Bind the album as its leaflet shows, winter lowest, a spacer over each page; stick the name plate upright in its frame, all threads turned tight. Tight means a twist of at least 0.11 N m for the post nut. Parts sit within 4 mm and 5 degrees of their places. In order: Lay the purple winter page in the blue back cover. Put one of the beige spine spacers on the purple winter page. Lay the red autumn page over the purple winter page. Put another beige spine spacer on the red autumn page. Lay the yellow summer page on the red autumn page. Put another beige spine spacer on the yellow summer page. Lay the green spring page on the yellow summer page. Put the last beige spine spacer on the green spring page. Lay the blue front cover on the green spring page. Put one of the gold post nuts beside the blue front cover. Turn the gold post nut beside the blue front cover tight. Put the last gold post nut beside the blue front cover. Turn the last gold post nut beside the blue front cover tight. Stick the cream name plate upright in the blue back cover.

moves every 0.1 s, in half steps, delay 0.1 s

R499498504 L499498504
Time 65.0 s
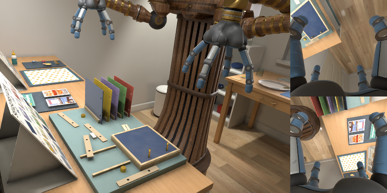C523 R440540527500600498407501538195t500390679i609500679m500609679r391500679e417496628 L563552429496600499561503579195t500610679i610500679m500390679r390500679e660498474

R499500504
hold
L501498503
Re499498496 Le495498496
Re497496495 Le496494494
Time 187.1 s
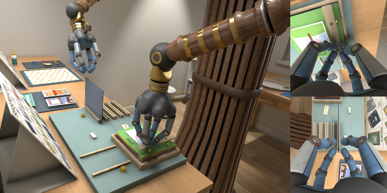C523 R442575499532582452408539505025t500478679i523500679m500522678r478500679e454474621 L515606411496600498592502462012t500513681i521494678m501482678r484500676e596479371

L509504490
L503506497
L502508501
L502510501
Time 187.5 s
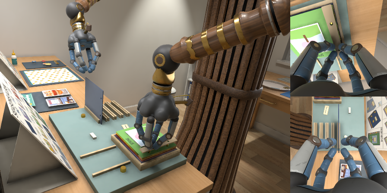C523 R442575499532582452408539505025t500478679i523500679m500522678r478500679e454473621 L517607408496600498592503462012t500513681i521494678m501482678r484500676e597478371

L503510499
L504510499
L504510501
L502508501
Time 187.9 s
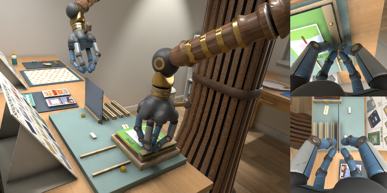C523 R442575499532582452408539505025t500478679i523500679m500522678r478500679e454473621 L517609408497600498592502462012t500513681i521494678m501482678r484500676e597480372

L502504501
hold
L502500501
hold
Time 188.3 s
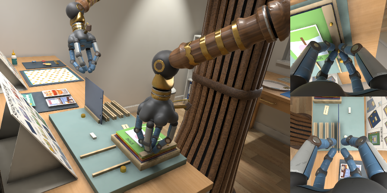C523 R442575499532582452408539505025t500478679i523500679m500522678r478500679e454473621 L517610408496600498592502462010t500513681i521494678m500484677r484500676e597481372

R502502501 Lt500491495i491506496m500503498r503500498
R503518499 L502500501t500484490i481506490m500513492r513500492
R503534499e496518480 L502502501t500481488i476504486m500517489r518500489
R503538499e498520480 Lt500489491i483504490m500508494r509500494
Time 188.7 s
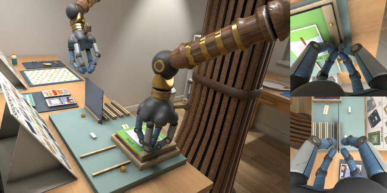C523 R442577499532582452408539505025t500478679i523500679m500522678r478500679e455475621 L517611408496600498592502462004t500512680i521492678m500488675r486500675e597481372

R500534500 L502500501500502500500t500505497i497506497m499494501r494500501
R503532499 Lt500517502i509507502m499484505r485499505
R502530501501498503500 L502496501t500517501i512507503m499482506r483499506
R504526501 L504484501500498500500t500512501i512506504m500487505r486499506
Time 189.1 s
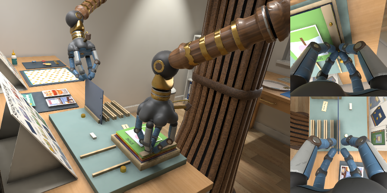C523 R441584499532582452408539505025t500478679i523500679m500522678r478500679e455479618 L517611408497600497592502461007t500515678i517492676m500488673r487501673e597481372

R502520501t500503500i497500500m500498500r503500500 L504468499t500503499i506505502r494500502
R503510499t500505500i495500500m500496500r505500500 L503456499i501503500r499500500
Rt500505500i495500500 L503448499t500501500i502501500m500497500r498500500
Rt500505500i494500500m500495500r505500500 L502442501t500507500i507500500m500491500r492500500e499462485
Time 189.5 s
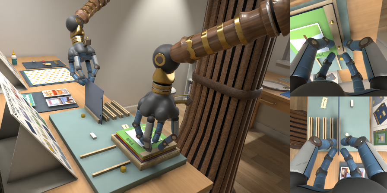C523 R441590499532582453408539504023t500479679i522500679m500522679r479500679e456482616 L517606408496600497592502462037t500529679i529500679m500473679r471500679e598478370

Rt500505500i494500500m500495500r505500500 L501440503t500513500i513500500m500486500r487500500
Rt500505500i494500500m500495500r505500500 L502450501t500517500i517500500m500483500r483500500
Rt500505500i494500499m500495500r506500500 L502466501t500518500i518500500m500482500r482500500
Rt500500499i499500499m500495500r506500500 L504484501t500518500i519500500m500481500r481500500
